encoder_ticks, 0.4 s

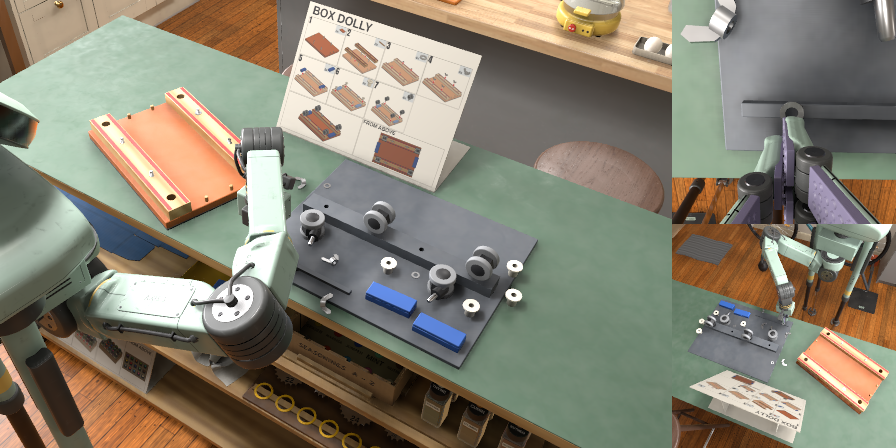R joints 82 108 -77 127 -66 91 38, 568 -93 919, -4 -1 -100, 15 -99 0, 0. Torso joints 617. Base. Camera -69 -778 1894, 56 45 -69, 65 -76 2
2981,3281,1173,3490,1295,3082,2482,0,617,0,0,2048

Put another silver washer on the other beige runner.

2959,3238,1214,3474,1274,3142,2156,26,617,0,0,2048
